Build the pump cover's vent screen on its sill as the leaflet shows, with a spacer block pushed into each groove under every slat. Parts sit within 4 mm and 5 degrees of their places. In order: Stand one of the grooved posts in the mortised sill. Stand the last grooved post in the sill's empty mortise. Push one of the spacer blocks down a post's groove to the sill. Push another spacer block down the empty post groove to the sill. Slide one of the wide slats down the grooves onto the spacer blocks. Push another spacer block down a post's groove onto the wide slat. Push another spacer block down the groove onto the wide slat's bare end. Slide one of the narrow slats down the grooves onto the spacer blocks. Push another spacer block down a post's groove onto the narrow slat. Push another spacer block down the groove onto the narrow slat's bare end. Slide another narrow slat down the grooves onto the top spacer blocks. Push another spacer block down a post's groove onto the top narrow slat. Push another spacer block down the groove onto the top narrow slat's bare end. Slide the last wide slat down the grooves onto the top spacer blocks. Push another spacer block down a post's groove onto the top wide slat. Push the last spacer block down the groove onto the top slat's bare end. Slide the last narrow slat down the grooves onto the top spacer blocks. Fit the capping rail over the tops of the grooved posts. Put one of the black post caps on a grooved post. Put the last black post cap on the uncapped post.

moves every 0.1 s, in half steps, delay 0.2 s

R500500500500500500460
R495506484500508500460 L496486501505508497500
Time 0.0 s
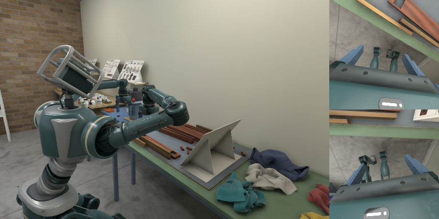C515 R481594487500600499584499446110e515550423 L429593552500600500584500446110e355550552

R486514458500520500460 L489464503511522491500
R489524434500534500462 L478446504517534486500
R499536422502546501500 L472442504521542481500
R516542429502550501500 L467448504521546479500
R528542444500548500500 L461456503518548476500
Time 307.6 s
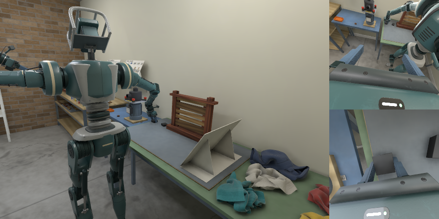C515 R480651680529592525569498428049e480555609 L293523530565551555564501423110e283523435

R510418507501514498500
R515404511501528498500
R519396512500536500500
R522394509500540500500
R526392504501544498500
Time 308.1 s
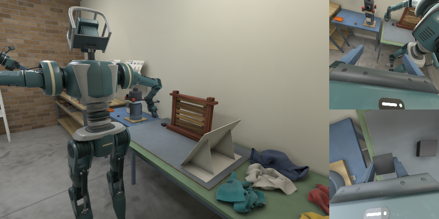C515 R482635681533592523561498420049e484543610 L293523530565551555564501423110e283523435

R527392500501548498500
R530394492501550498500
R532396485501550498500
R535398475500550500500
R539400468500550500500
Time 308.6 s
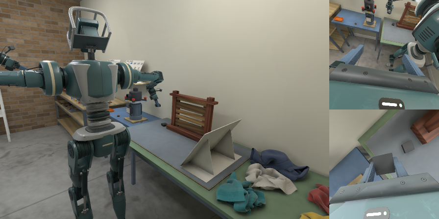C515 R489606682540591509522499403049e487529610 L293523530565551555564501423110e283523435

R542404459500552500500
R543410450500552500500
R542412446500550500500
R543414442502548501500
R544416440502546501500
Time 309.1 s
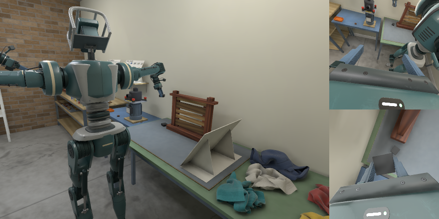C515 R499579672540591491475501403049e489511606 L293523530565551555564501423110e283523435

R544418438499546502500
R543420436497542501500e511460457
R546424435499536502500
R549432436499526502500
R550440440499514502500
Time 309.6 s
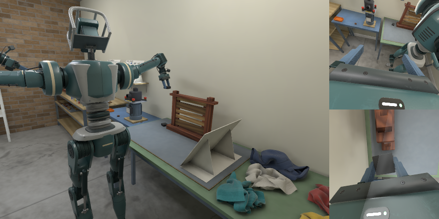C515 R510556656532592476437502423049e492496595 L293524530565551555564501423110e283523435

R543458455497506501500
R535476469
R519490485
R506496495
hold
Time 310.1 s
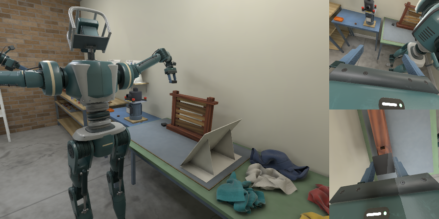C515 R522543641527592472427500432049e494488583 L293523530565551555564501423110e283523435

R500500500
hold
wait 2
R511514491501500511500
R522528482501500523500
R532538477501500530500
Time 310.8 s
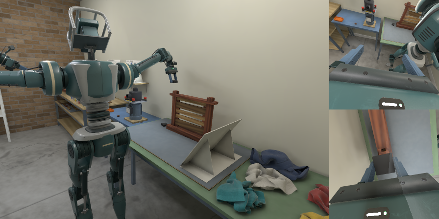C515 R523542641526592471427500432049e494488583 L293523530565551555564501423110e283523435

R532544477501498530500
R522544484500498521500
R509542492499500510500
R503536497
R500530500
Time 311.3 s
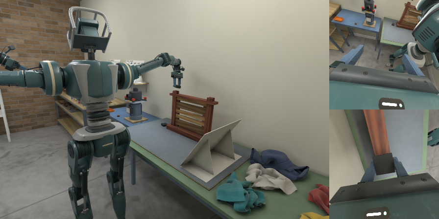C515 R530554635504596472429483432049e499496581 L293523530565551555564501423110e283523435

R492518500
R484508499501500498500
R487504500502500486500
R496508501499500475500
R500512500499500468500
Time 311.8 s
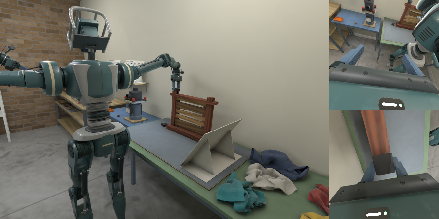C515 R528559635506596472429484432049e500498581 L293523530565551555564501423110e283523435

R502514501499500470500e494486498
R504508501500500481500
hold
R500500500
hold
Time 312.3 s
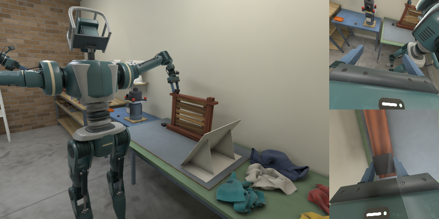C515 R528562635527592472427500431049e499493580 L293523530565551555564501423110e283523435

hold
R500508500
R498516499
R498512499
hold
R500504500
hold
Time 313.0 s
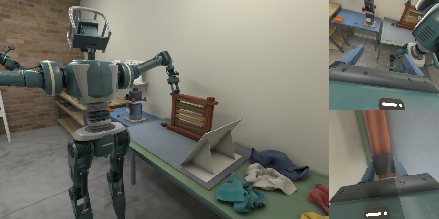C515 R528563635527592472427501432049e499494580 L293523530565551555564501423110e283523435

R500500500
hold
hold
hold
R500500500500500500519
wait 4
R499482504
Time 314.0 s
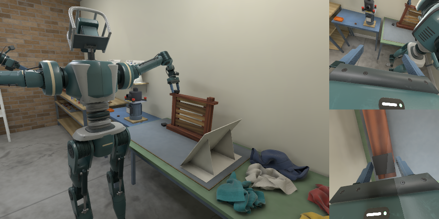C515 R528563635527592472427500431068e499494580 L293523530565551555564501423110e283523435

R494460506
R472450508500494500500
R445456508500484500500
R424482508500474500500
R416516507500468500500
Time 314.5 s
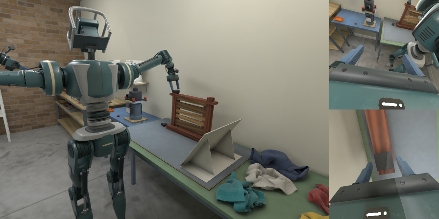C515 R527558636527592472427501431068e498491579 L293523530565551555564501423110e283523435

R420550507500464500500
R432572504500460500500
R444584504499458502500
R450588505501458503500
R458592508502456501500e506530523
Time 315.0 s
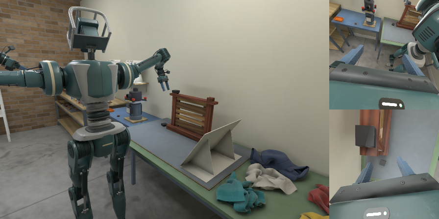C515 R505563638536592482453501412068e497489578 L293523530565551555564501423110e283523435

R463594511500456500500
R476596518499456502500
R492598520500456500500
R503600524500456500500
R509600526500456500500
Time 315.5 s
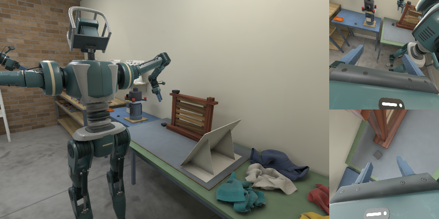C515 R495589641539592497493500400068e498497585 L293523530565551555564501423110e283523435

R514596528502458501500
R518596529502460501500
R522594530500466500500
R522594530500470500500
R521590526501480498500
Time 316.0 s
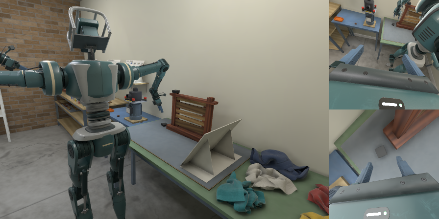C515 R498616648537592512532499405068e495508597 L293523530565551555564501423110e283523435

R520582517501490498500
R517564512
R514546509
R507526504
hold
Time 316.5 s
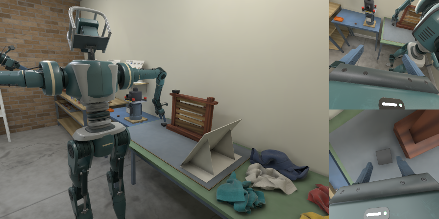C515 R503638654535592517547498412068e491524606 L293523530565551555564501423110e283523435

hold
hold
hold
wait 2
R505520504
R511538505
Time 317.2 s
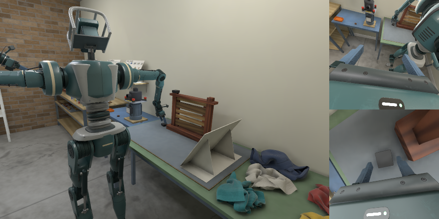C515 R504642655535592517547499412068e490527607 L293523530565551555564501423110e283523435

R509544505
R506534506
R503520503
hold
hold
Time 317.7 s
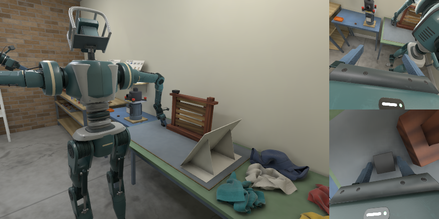C515 R506650656535592517547499412068e487535609 L293523530565551555564501423110e283523435

R501500498500498500460
R502500501500498500460
R502500501500500500460
R500500500500500500460
R498500499500500500460
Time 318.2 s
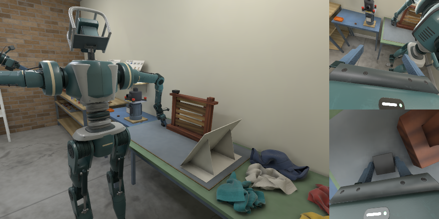C515 R507651656535592518548499412055e487535609 L293523530565551555564501423110e283523435

R498500499500500500490
R500500500500500500490
R500500500500500500490
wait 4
R500474500
R497446501500504500500
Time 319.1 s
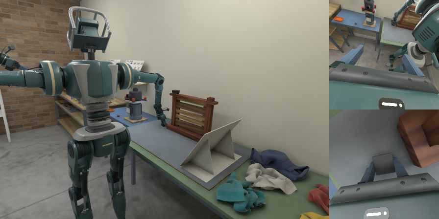C515 R506651656535592518548499412049e487535609 L293523530565551555564501423110e283523435

R493422502497512501500
R487410502496518501500
R483402501496524501500
R478398497496528501500e522450469
R475396492496532501500
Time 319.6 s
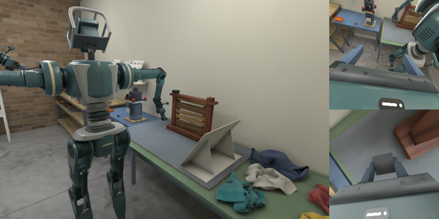C515 R504633656537592513539497408049e491524606 L293523530565551555564501423110e283523435

R474398490494534500500
R474398488494534498500
R473398485496534499500
R479396481496536499500
R486394477496538499500
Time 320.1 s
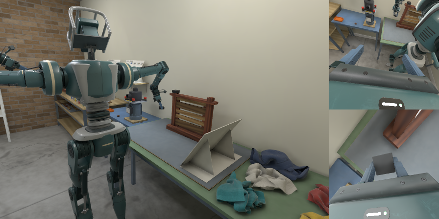C515 R497605654539592498510494401049e496511598 L293524530565551555564501423110e283523435

R498396474497538497500
R506398473499538497500e510474469
R516400469499538497500e509472465
R527402467501538498500e507470463
R538406466501536496500
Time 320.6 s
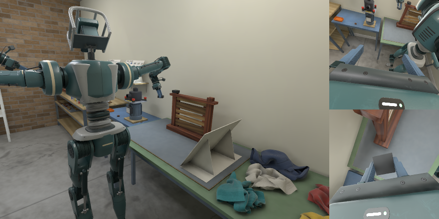C515 R496576647537592484475493403049e498503590 L293523530565551555564501423110e283523435

R545410464501536496500
R556420463501534498500
R568428464503532499500
R580440466503530497500
R587454469503528497500
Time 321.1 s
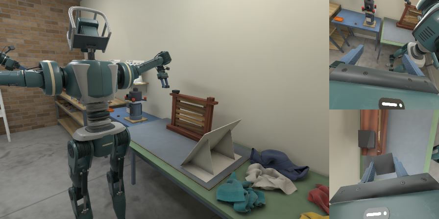C515 R508552637532591474444496417049e499494579 L293523530565551555564501423110e283523435

R590470474504524499500
R589484477504518499500e508508488
R572492485505510497500
R549498490
R526500496
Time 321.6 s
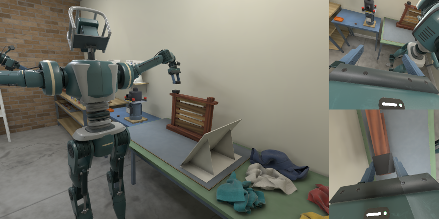C515 R530543629526592471427499431049e500491572 L293523530565551555564501423110e283523435

hold
hold
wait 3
R497500501
hold
hold
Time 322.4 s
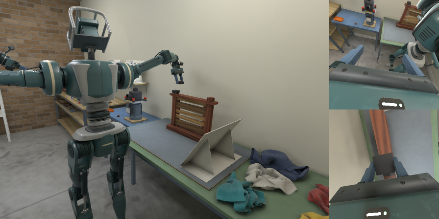C515 R535543628527592472427500431049e501492571 L293523530565551555564501423110e283523435

hold
B497500500
B489500500
B477500500
B464500500
B454500500
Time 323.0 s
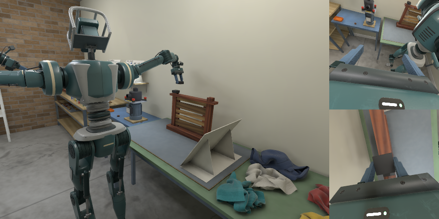C515 R536543627527592472427500431049e502492570 L294524529566551555564500423110e284523434

B446500499
B440500499
B436500500
B435500500
B437500500
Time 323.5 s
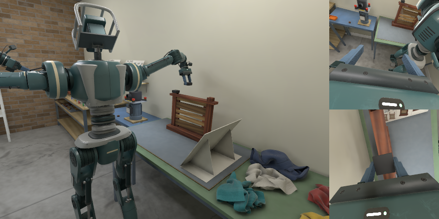C515 R553543608527592472427500432049e519492551 L311524511566551555564501423110e301523416

B440500499
B446500499
B454500500
B465500500
B476500500
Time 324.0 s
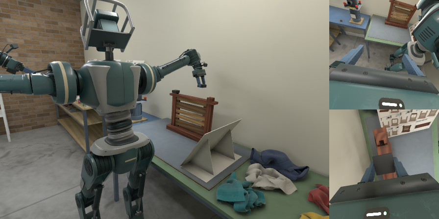C515 R577543583527592472427500432049e542492526 L334523486566551555564501423110e324523391

B488500500
hold
hold
hold
hold
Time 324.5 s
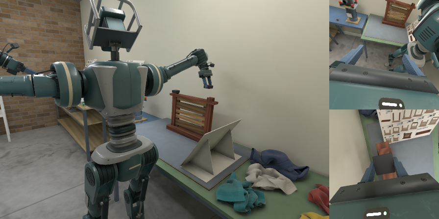C515 R584543575527592472427500432049e550492518 L342523477565551555564501423110e331523382

hold
hold
hold
R511512491501500511500
R525526481501500523500
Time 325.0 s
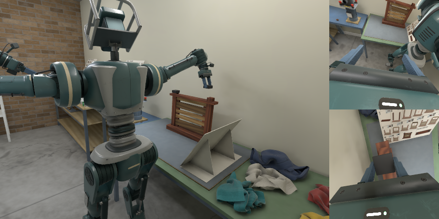C515 R584543575527592472427500432049e550492518 L342523478566551555564501423110e331523383

R535538475501500530500
R534542477501500530500
R522542484500500521500
R511540493499500510500
R503536497
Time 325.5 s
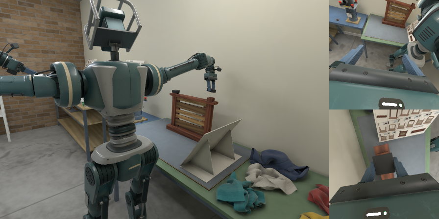C515 R590550570508596472428486432049e552499518 L342523477566551555564501423110e331523383

R500530500
R492516500
R485506500501500498500
R487506500500500485500
R494510500499500475500
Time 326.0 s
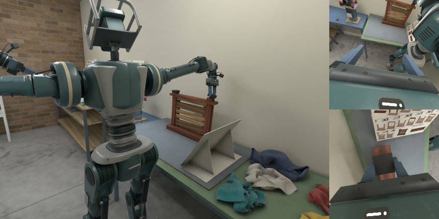C515 R591559569503596472429483432049e554502519 L342523478566551555564501423110e331523383

R497514501499500470500
R501514503501500471500
R502508501502500482500
hold
hold
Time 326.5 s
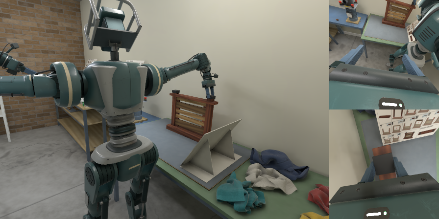C515 R590561569524593472427498432049e553498515 L342523478566551555564501423110e331523383

hold
R500508500e503508503
R499516502498500499500e503512503
hold
hold
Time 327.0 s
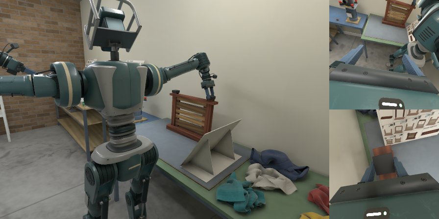C515 R590562569527592472427501432049e553498514 L342524478566551555564501423110e331523383

R500502500
hold
R502502501500500500519
hold
hold
hold
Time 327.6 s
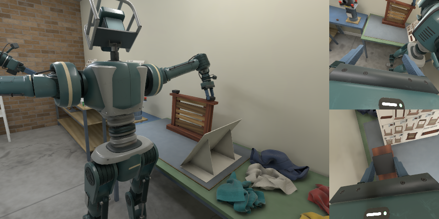C515 R590564569527592471427500432054e553499515 L342523477566551555564501423110e331523383

R498496499
R497478503
R492458506
R482440505
R472428504
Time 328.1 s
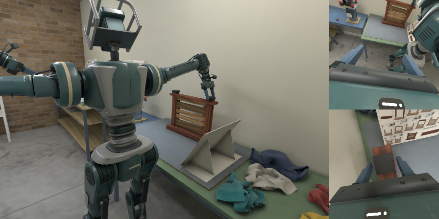C515 R590562570527592471427500432068e553498515 L342523478566551555564501423110e331523383

R458426501
R448426500
R444426499
R444426497e488474492
R448434499
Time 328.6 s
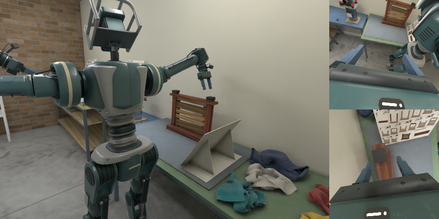C515 R580543571527592472427501432068e550490513 L342523478566551555564501423110e331523383

R454442498
R465454499
R475468499
R487484500
hold
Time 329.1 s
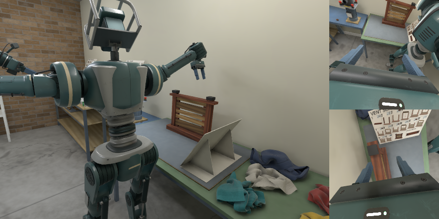C515 R568527570528592472427501432068e546483512 L342523478566551555564501423110e331523383

hold
hold
hold
hold
hold
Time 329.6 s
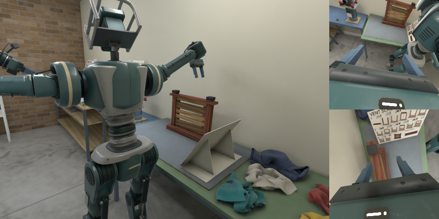C515 R566524570527592471427501432068e545483512 L342523478566551555564501423110e331523383

hold
hold
hold
hold
hold
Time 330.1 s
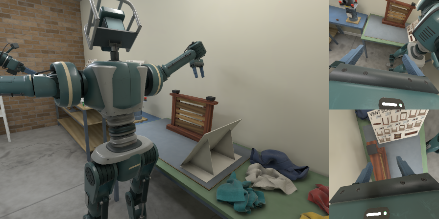C515 R566524570527592471427501432068e545483512 L342523478566551555564501423110e331523383

done
